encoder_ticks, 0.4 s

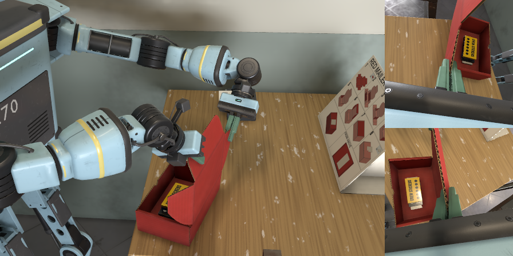R joints 98 19 -92 76 96 -50 -39, 579 28 256, 28 56 -78, 94 -2 33, 2. L joints 78 28 -56 34 110 -91 -88, 593 243 178, -6 -76 -65, -100 3 6, 2. Torso joints 519. Base. Camera 860 -729 917, -30 76 -58, 93 36 -1
3163,2261,1002,2910,3143,1479,1599,2,2931,2361,1409,2435,3300,1010,1043,2,519,0,0,2048

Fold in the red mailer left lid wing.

3176,2315,931,3075,2848,1617,1786,0,2933,2358,1409,2427,3302,1006,1046,0,519,0,0,2048
